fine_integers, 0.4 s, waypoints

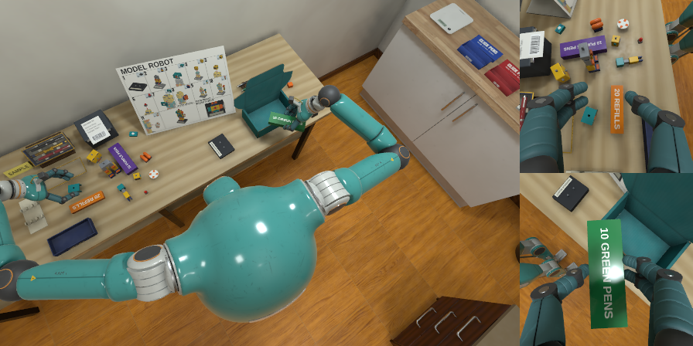R 360 -362 948, 31 33 -89, 77 -64 3, 45, tips 0 -31 146, 12 30 147, -12 31 146. L 459 477 923, 11 -55 -83, -99 -5 -10, 53, tips 0 36 146, 12 -34 147, -12 -34 147. Base. Camera -72 53 1877, 28 -21 -94, -45 -89 7
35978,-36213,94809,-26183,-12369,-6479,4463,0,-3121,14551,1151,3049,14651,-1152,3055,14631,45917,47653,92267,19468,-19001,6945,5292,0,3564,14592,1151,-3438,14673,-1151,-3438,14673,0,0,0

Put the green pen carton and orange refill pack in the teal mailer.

35996,-36208,94820,-26184,-12368,-6475,2991,0,-2066,14273,1152,2209,14542,-1152,2192,14450,43364,50956,83134,19616,-18874,6978,5339,0,3592,14596,1151,-3477,14641,-1152,-3477,14641,11,5,0
